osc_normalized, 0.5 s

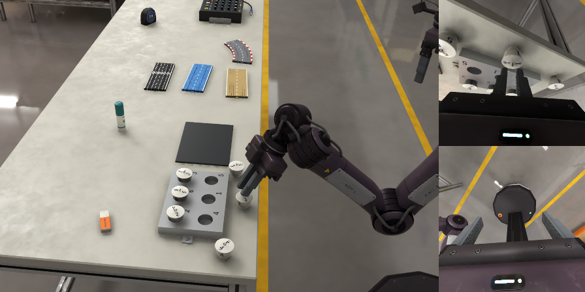R 307 8 256, 0 0 -100, 0 -100 0, 110. L 426 549 63, 19 46 -87, -92 39 0, 16. Camera -151 1139 797, 60 -53 -60, -64 -77 3

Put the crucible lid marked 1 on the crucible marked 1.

[0.000, 0.000, 0.000, 0.000, 0.000, 0.000, -1.00, 0.007, 0.003, 0.437, 0.097, -0.117, -0.001, 0.20]
